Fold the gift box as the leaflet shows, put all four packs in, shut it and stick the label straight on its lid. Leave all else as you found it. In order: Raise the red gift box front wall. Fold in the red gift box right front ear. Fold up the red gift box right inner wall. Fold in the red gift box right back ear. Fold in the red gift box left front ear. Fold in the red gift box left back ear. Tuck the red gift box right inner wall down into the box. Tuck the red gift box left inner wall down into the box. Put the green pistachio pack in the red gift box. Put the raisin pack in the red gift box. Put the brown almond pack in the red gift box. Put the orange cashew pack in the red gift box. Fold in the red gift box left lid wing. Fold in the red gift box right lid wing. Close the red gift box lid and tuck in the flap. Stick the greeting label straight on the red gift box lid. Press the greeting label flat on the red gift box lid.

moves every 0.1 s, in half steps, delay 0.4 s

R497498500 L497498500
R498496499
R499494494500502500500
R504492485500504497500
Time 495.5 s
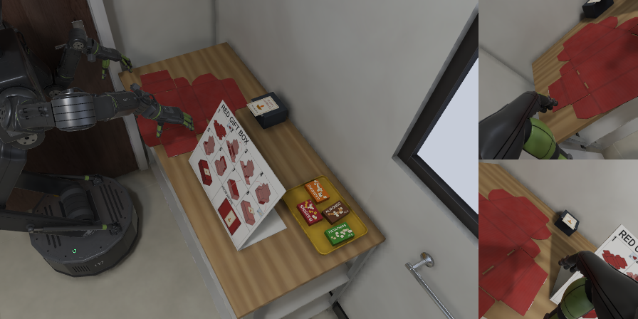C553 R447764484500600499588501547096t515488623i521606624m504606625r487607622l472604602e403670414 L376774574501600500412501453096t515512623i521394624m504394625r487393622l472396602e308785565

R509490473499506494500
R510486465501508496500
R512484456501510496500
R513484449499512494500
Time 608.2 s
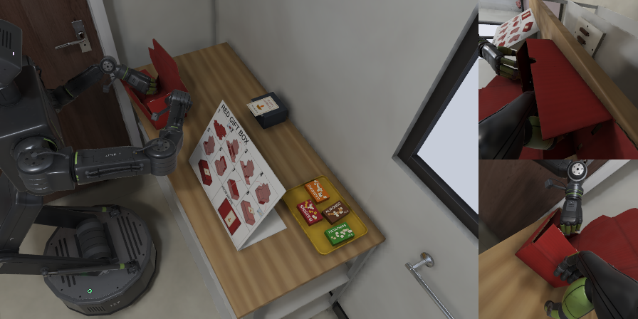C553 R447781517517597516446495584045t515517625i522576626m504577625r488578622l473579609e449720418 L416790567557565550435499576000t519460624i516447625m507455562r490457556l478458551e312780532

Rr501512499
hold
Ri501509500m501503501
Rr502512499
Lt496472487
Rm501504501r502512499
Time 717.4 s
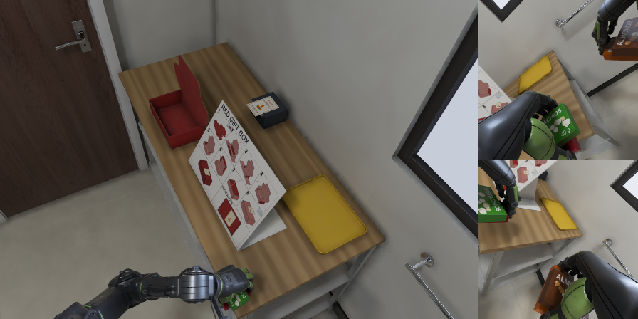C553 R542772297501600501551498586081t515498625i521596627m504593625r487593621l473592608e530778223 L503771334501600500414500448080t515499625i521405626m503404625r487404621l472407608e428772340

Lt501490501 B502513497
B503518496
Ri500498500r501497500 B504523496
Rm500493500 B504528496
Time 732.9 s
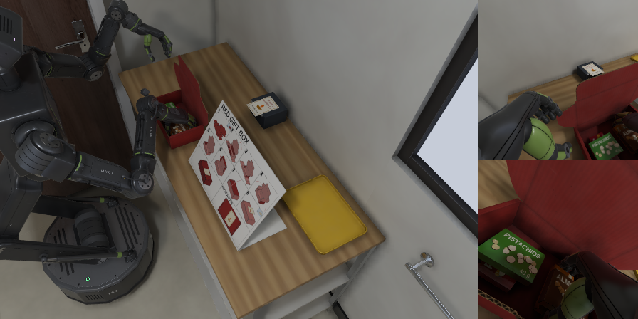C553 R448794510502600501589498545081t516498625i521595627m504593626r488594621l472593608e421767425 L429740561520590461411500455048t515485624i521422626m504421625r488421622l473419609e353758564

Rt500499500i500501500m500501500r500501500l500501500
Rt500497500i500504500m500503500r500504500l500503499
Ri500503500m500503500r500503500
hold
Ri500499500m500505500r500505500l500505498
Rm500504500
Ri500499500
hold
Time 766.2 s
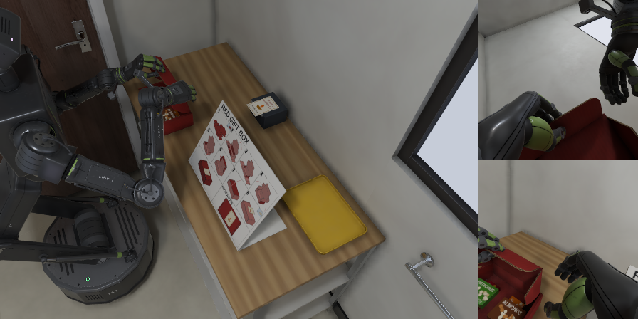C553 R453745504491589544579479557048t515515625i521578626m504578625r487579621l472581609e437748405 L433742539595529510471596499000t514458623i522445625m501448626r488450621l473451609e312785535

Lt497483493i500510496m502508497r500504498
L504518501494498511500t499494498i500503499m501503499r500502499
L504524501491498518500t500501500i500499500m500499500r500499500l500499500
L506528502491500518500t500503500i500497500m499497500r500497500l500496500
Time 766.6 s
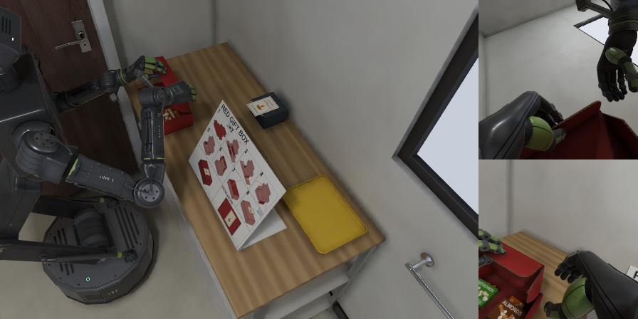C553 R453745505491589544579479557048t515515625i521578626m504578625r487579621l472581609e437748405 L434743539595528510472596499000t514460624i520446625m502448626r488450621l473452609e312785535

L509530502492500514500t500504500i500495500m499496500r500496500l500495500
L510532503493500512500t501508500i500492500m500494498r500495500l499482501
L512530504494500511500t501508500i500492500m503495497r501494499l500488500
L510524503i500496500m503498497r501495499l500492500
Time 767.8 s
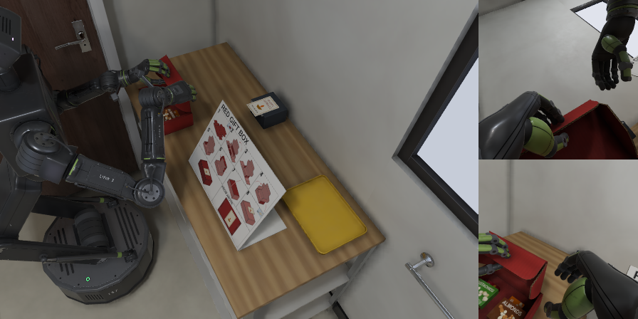C553 R453745505491589544579479557048t515515625i521578626m504578625r487579621l472581609e437748405 L435750540591540509460591493019t515469624i521438626m505433624r488433621l473435609e313784537

Lt500496499i500503499m499501499r500501500l500505500
Rt500501500i500498500m500499500r500499500l500499500 Lt500493498i500504499
Rt500503499r500498500l500498500 L497502497493498505500t500496498i500502499m499500499r500499500l500502500
Rt500508499i500495499m500498500 L487490494488492508500t500506501i500493501m500496500r500495500l499492501
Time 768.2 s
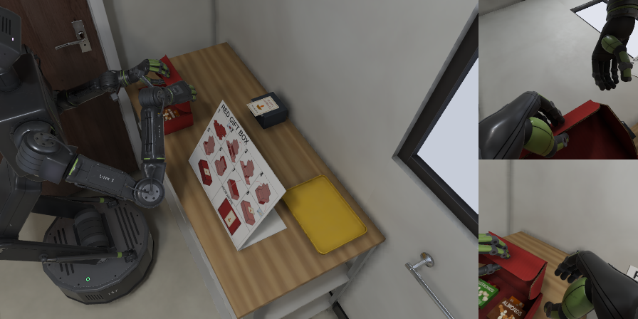C553 R453745505491589544579479557048t515515625i521578626m504578625r487579621l472581609e437748405 L435750540591540509460591493018t515470624i521439626m505435625r488436621l473435609e313784537

Rt500503500i500498500m500499500 L482482491486490511500t500515501i500488500m500492500r500492500l498484500
Rt500499500i500501500 L482476491486490514500t500516501i500487500m500491500r500490500l500486500
L489468494487492516500i500489499l501490499
L497462497489496520500t500505500i500492500
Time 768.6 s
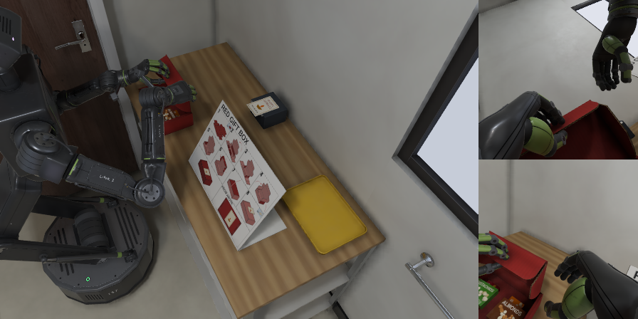C553 R453746505491589544579479557043t515518624i521576625m504577625r487578621l472579609e437748405 L434749539590543509458590489016t515466623i521438625m504432625r488433621l472437610e313785535

L502460501490500522500
L503460503488500524500i500500501
L503460503488500524500i500502500e580472547
L503460500491500524500i500503500
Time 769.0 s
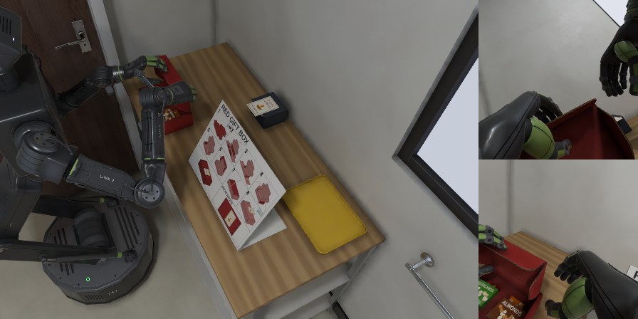C553 R453745505491589544579479557044t515518624i521576626m504577625r487577621l472579609e437748405 L432743538583555510448582478044t515482624i521423625m504423625r487423621l472422609e320785535

L508460506489500532500
L517458514485502544500
R485472506495502493500e513478518 L527458524484506549500
R461434517490508484500e526452557 L534462535486510546500
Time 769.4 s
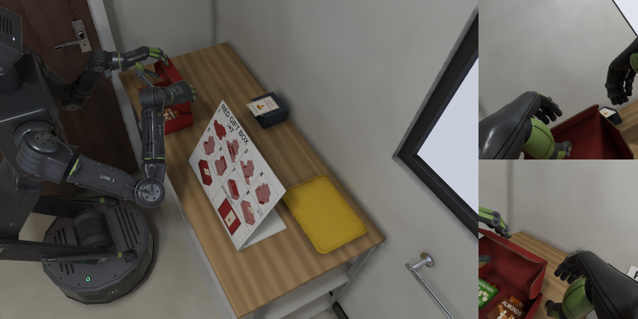C553 R453746505491589544579479557044t515518624i521577626m504577625r487577621l472579609e437748405 L432736538572569505434570472044t515483624i521423625m504423625r487423621l472421609e337780545

R446412529489512478500e528436587 L545470546491518534500
R444412534488512480500 L558480559495526522500
R459436551490508487500 L566490568496530517500
R478468572493504497500 L567492572497532513500
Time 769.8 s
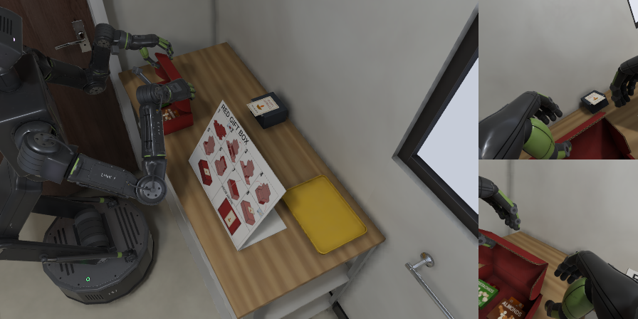C553 R450739506497591541580477556044t515518624i521577626m504577625r487577621l472579609e440743410 L438728543544589493414540469044t515483624i521424625m504423625r487423621l472421609e361762554

R489490584496502502500e492454573 L553504574497540510500
R493494585497502503500e497436554 L532520582501548508500
R492492576499502502500e494438549 L514528578503548505500
R493492563500502503500e487462548 L508524566502542504500
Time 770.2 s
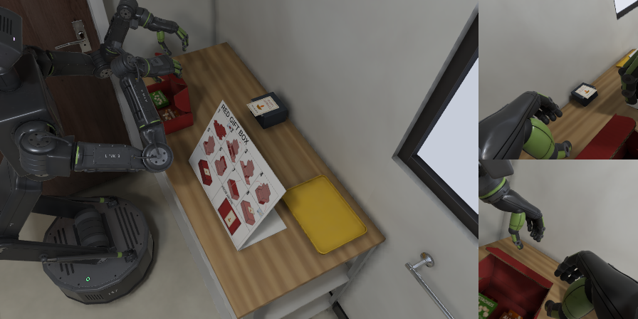C553 R442726518508594534581474553044t515518624i521577626m504577625r487577621l472579609e442731431 L451726556527595482404525489044t515483624i521424625m504423625r487423621l473421609e370747560

R492492555500502503500 L508520558500536503500
R495494557500502503500 L504514539500526503500
R494494567500502503500 L500506516502512501500
R492508555e480476538 L500502500
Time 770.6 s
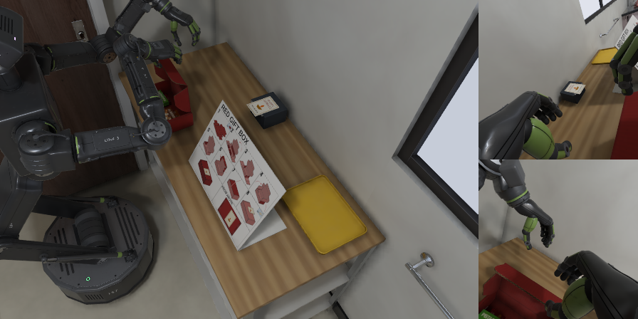C553 R441725536506595532582477552044t515518624i521577626m504577625r487577621l472579609e440719443 L456731572513596475405519523044t515483624i521424625m504423625r487423621l472421609e373733565

R488526524e495488509
R491528498e503508493
R498516490
hold
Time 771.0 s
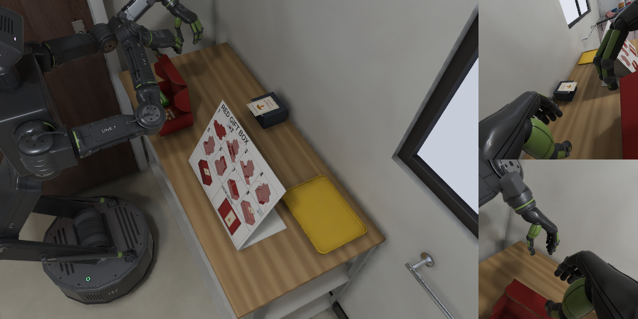C553 R439725549504595531584480551044t515518624i521577626m504577625r487577621l472579609e435715454 L457733578509596474408518535044t515483624i521424625m504423625r487423621l473421609e375725566

hold
hold
R497496497
hold
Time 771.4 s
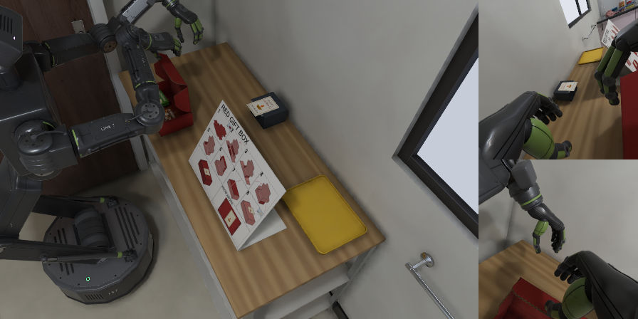C553 R439730549505595531584479551044t515518624i521577626m504577625r487577621l472579609e436716452 L457733578509596474408518535044t515483624i521424625m504423625r487423621l473421609e375725566

hold
hold
R507510501495504503500e498486506
R516524505487508507500e495472509
R519528505484510507500e493468515 L497498497
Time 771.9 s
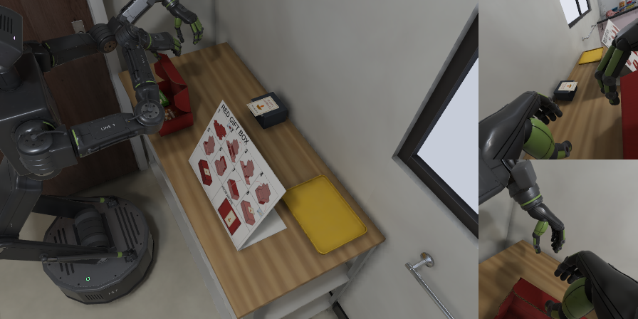C553 R438729549505595531584479551044t515518624i521577626m504577625r487577621l472579609e436716453 L457733578509596474408518534044t515483624i521424625m504423625r488423621l473421609e375725566

R516524503487510507500e492474517
R501522493e499480502 Le499496502
R485518483498502499500e506482489
R480520476e508496486
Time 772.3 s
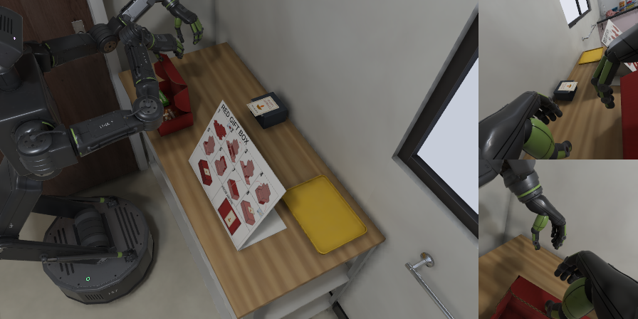C553 R441734550502597524587487548044t515518624i521577626m504577625r487577621l472579609e435711455 L457733578509596474408518535044t515483624i521424625m504423625r487423621l473421609e375725566

R479518475
R481522479499500502500t499499501
R484528482496500505500
R490528484494500511500t498498501
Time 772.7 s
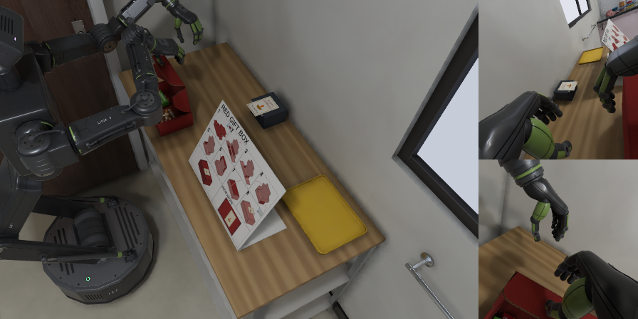C553 R439739548502598520588489546043t516518624i521577626m504577625r487577621l472579609e436707453 L456733578508596474408517534044t515483624i521424625m504423625r487423621l473421609e374725566

R497530485491500518500
R503534487487500526500t498498500
R505534491485500529500
R504534495485500529500t497499499
